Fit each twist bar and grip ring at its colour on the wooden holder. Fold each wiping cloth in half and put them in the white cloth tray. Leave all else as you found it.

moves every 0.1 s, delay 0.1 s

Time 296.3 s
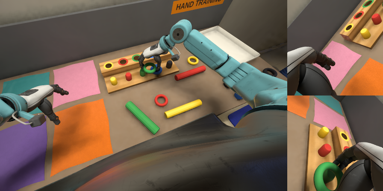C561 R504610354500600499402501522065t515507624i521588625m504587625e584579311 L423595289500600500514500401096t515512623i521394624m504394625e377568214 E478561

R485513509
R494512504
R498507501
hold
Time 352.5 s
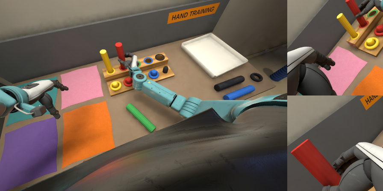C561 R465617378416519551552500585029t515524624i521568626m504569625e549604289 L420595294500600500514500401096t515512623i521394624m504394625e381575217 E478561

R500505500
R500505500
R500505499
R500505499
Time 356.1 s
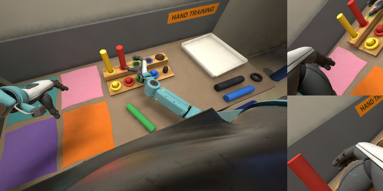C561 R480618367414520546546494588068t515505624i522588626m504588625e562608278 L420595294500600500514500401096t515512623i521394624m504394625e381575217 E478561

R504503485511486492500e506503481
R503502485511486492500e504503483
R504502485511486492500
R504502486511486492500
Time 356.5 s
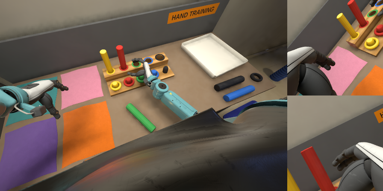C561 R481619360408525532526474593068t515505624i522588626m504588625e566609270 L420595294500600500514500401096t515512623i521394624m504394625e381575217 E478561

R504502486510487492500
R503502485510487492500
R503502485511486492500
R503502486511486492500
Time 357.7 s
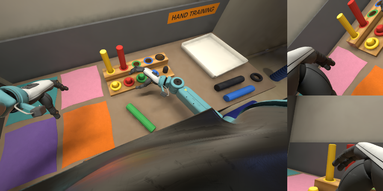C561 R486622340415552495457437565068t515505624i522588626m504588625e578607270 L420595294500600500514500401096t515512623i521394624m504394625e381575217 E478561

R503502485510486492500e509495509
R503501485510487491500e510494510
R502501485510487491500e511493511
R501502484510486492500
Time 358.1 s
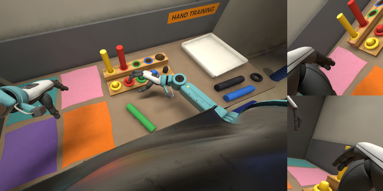C561 R487624333424564488438435545068t515505624i522588626m504588625e582604274 L420595294500600500514500401096t515512623i521394624m504394625e381575217 E478561

R502502484511486492500
R502502484511486492500
R502501485510486491500
R502501484510486491500
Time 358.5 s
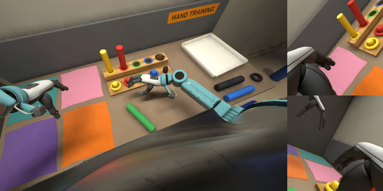C561 R489625326435575484424438520068t515505624i522588626m504588625e586601279 L420595294500600500514500401096t515512623i521394624m504394625e381575217 E478561

R502501484510486492500
R502502484510486492500
R502502484510487491500
R502502483510487491500
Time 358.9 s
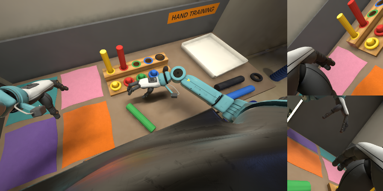C561 R490626320447583484416446498068t515505624i522588626m504588625e589598284 L420595294500600500514500401096t515512623i521394624m504394625e381575217 E478561

R502502483510486492500
R502502484510486492500
R501502484511486492500
R501502483511486491500
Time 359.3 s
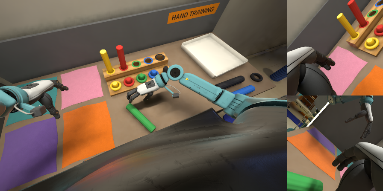C561 R492627312462592490413461470068t515505624i522588626m504588625e590595289 L420595294500600500514500401096t515512623i521394624m504394625e381575217 E478561

R502502482510486491500
R502502483510487492500
R502502483510487492500
R502502482510486491500
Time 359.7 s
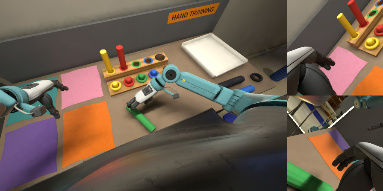C561 R493628305474597499418478448068t515505624i522588626m504588625e589593293 L420595294500600500514500401096t515512623i521394624m504394625e381575217 E478561

R501504482510486491500
R502511483509487492500
R503519484508489493500
R503527487505493496500
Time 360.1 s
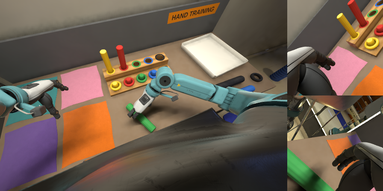C561 R495632298486599509428496431068t515505624i522588626m504588625e585593296 L420595294500600500514500401096t515512623i521394624m504394625e381575217 E478561

R502532492
R502529495
R501521497
R501514498
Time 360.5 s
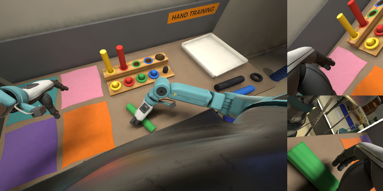C561 R496644295487599512431500428068t515505624i522588626m504588625e584596293 L420595294500600500514500401096t515512623i521394624m504394625e381575217 E478561

R500509500
R500504500
hold
hold
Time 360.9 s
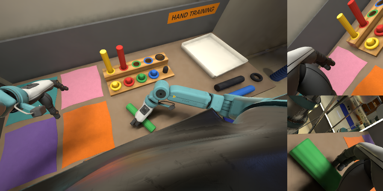C561 R496647295487599512431500428068t515505624i522588626m504588625e584597291 L420595294500600500514500401096t515512623i521394624m504394625e381575217 E478561

R501500501501500500500t500506500i500496500m500494500
R503500501t500512500i500490500m500489500
Rt500512500i500490500m500488500
Rt500511500i500489500m500488500
Rt500510500i500488500m500488500
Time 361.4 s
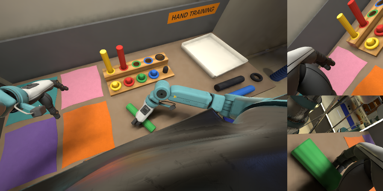C561 R496647295487598513431500428050t515514624i522580626m504579625e585596291 L420595294500600500514500401096t515512623i521394624m504394625e381575217 E478561

Rt500509500i500487500m500488500
Rt500509500i500488500m500501500
Rt500509498i499493498m500497498
Rt502521494i499487495m500493496
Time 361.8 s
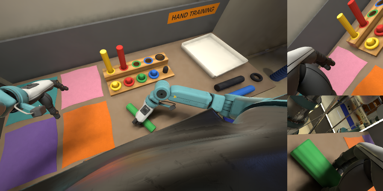C561 R496647295487598512431500428035t515520625i522571627m504571626e585596291 L420595294500600500514500401096t515512623i521394624m504394625e381575217 E478561

Rt503530490i499480493m500488496
Ri499480493
Rt503530490i499478493m500487496
hold
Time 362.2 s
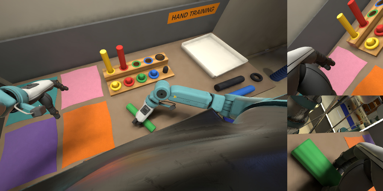C561 R496647295487598512431500428032t515523624i521570625m504571625e585596291 L420595294500600500514500401096t515512623i521394624m504394625e381575217 E478561

hold
R500489501
R500477501
R500465501499501501500
R500459503497503502500
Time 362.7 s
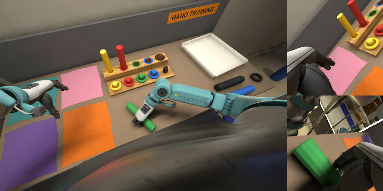C561 R496644295487598513431500428032t516523624i522570625m504570625e586595292 L420595294500600500514500401096t515512623i521394624m504394625e381575217 E478561

R500468508495507504500
R501482512493510506500
R501490513491511507500
R501492514491511507500
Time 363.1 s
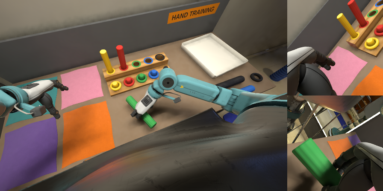C561 R496630298483598507425492435032t516523624i522570625m504570625e588593294 L420595294500600500514500401096t515512623i521394624m504394625e381575217 E478561

R501492514492511507500
R501493513492511507500
R502492513491511507500
R502492514491511507500
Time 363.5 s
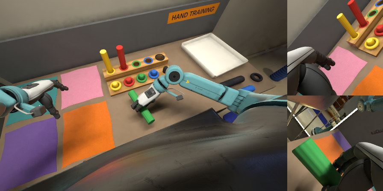C561 R496627303475597499418478448032t516523624i522570625m504570625e592592292 L420595294500600500514500401096t515512623i521394624m504394625e381575217 E478561

R501492514492511507500
R501493513492511507500
R501492513492511507500
R502492513491511507500t501531490m501489497
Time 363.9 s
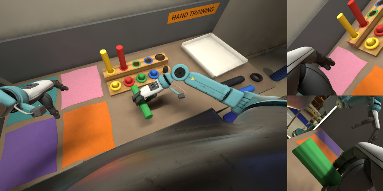C561 R496624309464593491414463465032t516523624i522570625m504570625e595592289 L420595294500600500514500401096t515512623i521394624m504394625e381575217 E478561

R502492513491512508500
R501493513492512508500
R501493513492511507500
R501492513491511507500
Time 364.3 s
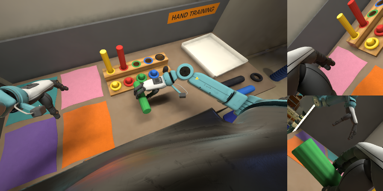C561 R496620315451586486414449489032t515523624i522569625m505570626e597592285 L420595294500600500514500401096t515512623i521394624m504394625e381575217 E478561

R502492513491511507500
R502493512492511507500
R501493512492511507500
R501493512491511507500
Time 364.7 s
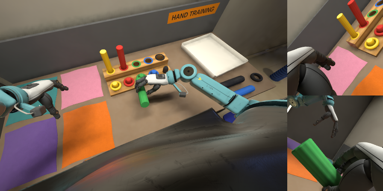C561 R497617320440578484420441509032t515523624i522569625m505570626e597594281 L420595294500600500514500401096t515512623i521394624m504394625e381575217 E478561

R502492513491512507500
R502493513492512507500
R501493512492511507500
R501493512492511507500
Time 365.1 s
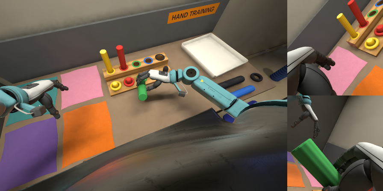C561 R497614326430570485430436531032t515522624i522569625m505570626e597596277 L420595294500600500514500401096t515512623i521394624m504394625e381575217 E478561

R501493512492511507500t504531490m500488496e494506489
R501493513491511507500
R501494514491511507500
R501496515492511507500
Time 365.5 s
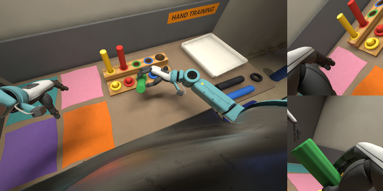C561 R497611331421560488443435550032t515522624i522569625m504570626e595598273 L420595294500600500514500401096t515512623i521394624m504394625e381575217 E478561

R501497515492512507500
R501497515491512507500
R501497516491511507500
R501498518492511507500
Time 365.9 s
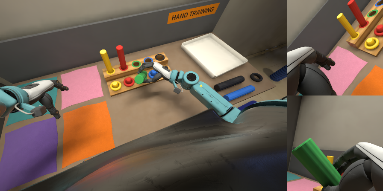C561 R497609338414551495459437567032t515522624i522569625m504570626e593600270 L420595294500600500514500401096t515512623i521394624m504394625e381575217 E478561

R501498518492511507500
R501498518492511507500
R500499518491512507500
R500499518491512507500
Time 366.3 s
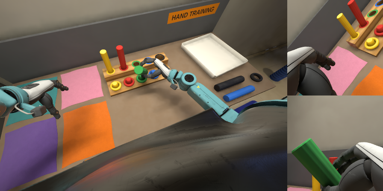C561 R497608346409541503477444579032t515522624i522569625m504570626e590602270 L420595294500600500514500401096t515512623i521394624m504394625e381575217 E478561

R501499517492511507500
R501498517492511507500
R500499517491511507500
R500499518491511507500
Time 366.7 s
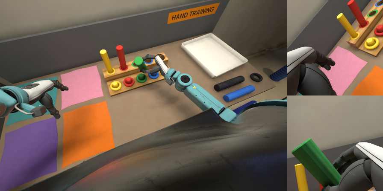C561 R496607354407533514497453588032t515522624i522569625m504570626e588602272 L420595294500600500514500401096t515512623i521394624m504394625e381575217 E478561

R501499518492512507500e501496515
R501498518492512507500e497499511
R500499517491511506500e493501509
R500498517491511507500e491501509
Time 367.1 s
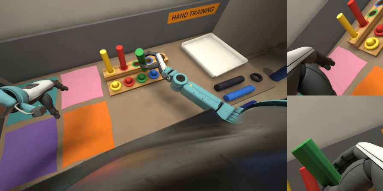C561 R497607362407526526517466593032t515522624i522569625m504570626e589601278 L420595294500600500514500401096t515512623i521394624m504394625e381575217 E478561

R500499517491511507500
R500498518492511507500
R500498518492511507500
R499498517491511507500
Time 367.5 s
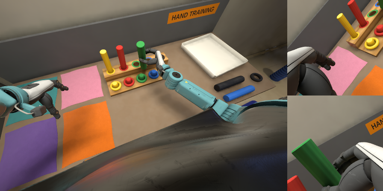C561 R496606371410521538534481592032t515522624i522569625m504570626e584601281 L420595294500600500514500401096t515512623i521394624m504394625e381575217 E478561

R496499519491511507500
R492500521492511506500
R484503521495507504500e472503514
R478505519498503502500e471501515
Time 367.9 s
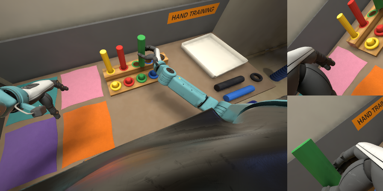C561 R495606379415518550550497586032t515522624i522569625m504570626e575603285 L420595294500600500514500401096t515512623i521394624m504394625e381575217 E478561

R479505515
R484504510500501500500
R491502505
hold
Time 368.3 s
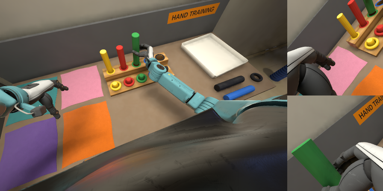C561 R486608386416517552553500585032t515522624i522569625m504570626e564604289 L420595294500600500514500401096t515512623i521394624m504394625e381575217 E478561

hold
hold
R501500500499500499500
R501501500
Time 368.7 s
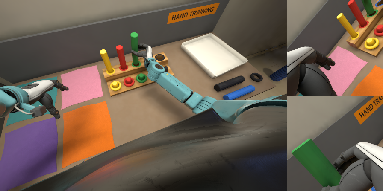C561 R486608386417518552553500585032t515522624i522569625m504570626e563604290 L420595294500600500514500401096t515512623i521394624m504394625e381575217 E478561

R500501500498500499500
R500503500498500498500
R500503500
R501504500
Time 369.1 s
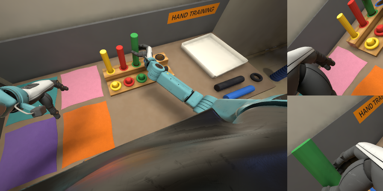C561 R486610387417521552553500585032t515522624i522569625m504570626e564603291 L420595294500600500514500401096t515512623i521394624m504394625e381575217 E478561

R500505500
R500506500
R500506500
R500505500
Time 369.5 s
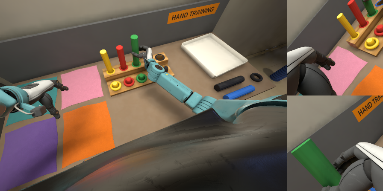C561 R486612387417521552553500585032t515522624i522569625m504570626e563603290 L420595294500600500514500401096t515512623i521394624m504394625e381575217 E478561

R500504499
R500505499
R500505500
R500505500e494503495
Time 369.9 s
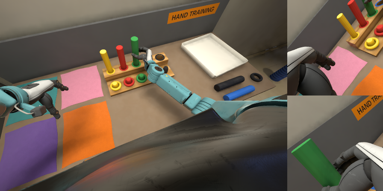C561 R486614386417521552553500585032t515522624i522569625m504570626e562604289 L420595294500600500514500401096t515512623i521394624m504394625e381575217 E478561

R500505500e493504494
R500506500e495503496
R501505500e497501497
R500505499
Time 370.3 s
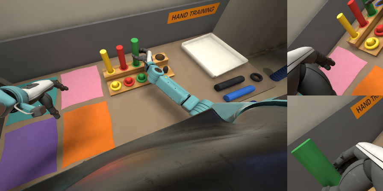C561 R486617387417521552553500585032t515522624i522569625m504570626e560605287 L420595294500600500514500401096t515512623i521394624m504394625e381575217 E478561

R500505499
R500505500
R500505501
R500505500
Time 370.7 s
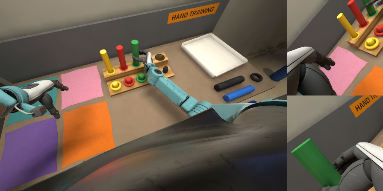C561 R486619387417521552553500585032t515522624i522569625m504570626e558606286 L420595294500600500514500401096t515512623i521394624m504394625e381575217 E478561

R500505499
R500505500
R500505500
R500506500t504531489i499480494
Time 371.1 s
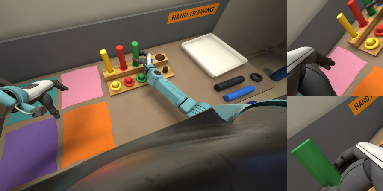C561 R486622387417521552553500585032t515522624i522569625m504570626e557606285 L420595294500600500514500401096t515512623i521394624m504394625e381575217 E478561

R500506499
R500499500
hold
R500499500
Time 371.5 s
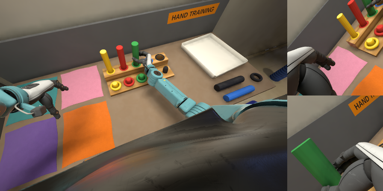C561 R486622387417521552553500585032t516523624i522570625m504570626e556606284 L420595294500600500514500401096t515512623i521394624m504394625e381575217 E478561

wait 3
R500500500t502522493i499485496m500492497
Rt501507499i500496499m500497499
R500500499t500499500i500501500m500501500
Rt500499500i500502500m500501500
Rt500499500i500502500m500502500
